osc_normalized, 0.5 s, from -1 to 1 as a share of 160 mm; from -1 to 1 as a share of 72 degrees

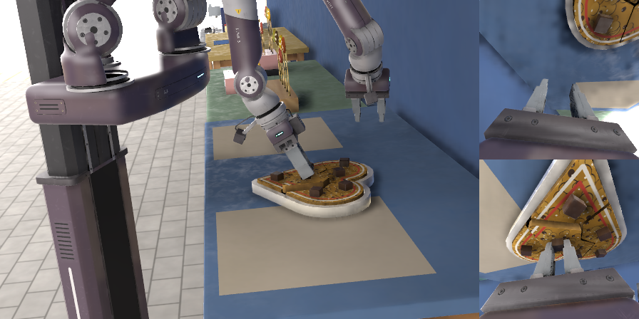R 401 18 60, 44 13 -89, -28 96 0, 21. L 504 228 127, -5 50 -87, -100 -7 2, 44. Base. Camera 744 -1195 498, -36 88 -31, 93 35 -9

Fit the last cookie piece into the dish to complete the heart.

[0.001, -0.002, -0.072, 0.000, 0.000, 0.000, 0.60, 0.000, 0.000, 0.000, 0.000, 0.000, 0.000, 0.07, 0.000, 0.000, 0.000]
